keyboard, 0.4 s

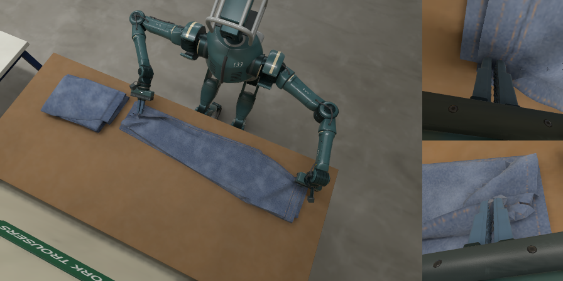R -383 1134 549, -23 57 -79, -96 -1 28, 5. L 452 1162 158, -1 100 0, -91 -1 41, 5. Base. Camera 1181, 0 95 32, 100 0 0

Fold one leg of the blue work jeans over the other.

R> d2 f2 w5 z2 L> d12 s10 z2
